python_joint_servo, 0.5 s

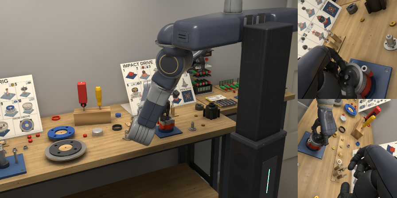R joints 69 88 -91 96 113 -62 -45, 464 -233 252, -1 0 -100, 42 91 0, 15, tips 17 25 106, 17 68 108, 6 44 74, -10 40 66, -21 39 60. L joints 30 25 -69 92 35 -64 -13, 437 -23 67, -3 -4 -100, -59 81 -2, 21, tips 17 -22 107, 17 -70 108, 6 -44 65, -10 -42 58, -22 -41 52. Torso joints 670. Base. Camera -751 888 743, 77 -53 -36, -57 -82 -2
right.servo_j([1.198, 1.540, -1.580, 1.669, 1.980, -1.077, -0.783])
right.gripper.move(0.015)
right.move_thumb(0.017, 0.025, 0.106)
right.move_index(0.017, 0.068, 0.108)
right.move_middle(0.006, 0.044, 0.074)
right.move_ring(-0.010, 0.040, 0.066)
right.move_little(-0.021, 0.039, 0.060)
left.servo_j([0.525, 0.443, -1.206, 1.613, 0.610, -1.123, -0.221])
left.gripper.move(0.021)
left.move_thumb(0.017, -0.022, 0.107)
left.move_index(0.017, -0.070, 0.108)
left.move_middle(0.006, -0.044, 0.065)
left.move_ring(-0.010, -0.042, 0.058)
left.move_little(-0.022, -0.041, 0.052)
torso.move(0.670)
base.move(0.000, 0.000, 0.000)

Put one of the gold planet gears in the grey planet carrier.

right.servo_j([1.080, 1.327, -1.688, 1.382, 1.973, -1.180, -1.296])
right.move_middle(0.006, 0.044, 0.075)
left.servo_j([0.525, 0.448, -1.204, 1.626, 0.611, -1.136, -0.214])
left.gripper.move(0.026)
left.move_thumb(0.016, -0.018, 0.107)
left.move_index(0.016, -0.075, 0.108)
left.move_middle(0.006, -0.044, 0.071)
left.move_ring(-0.010, -0.042, 0.062)
left.move_little(-0.021, -0.039, 0.055)
torso.move(0.669)
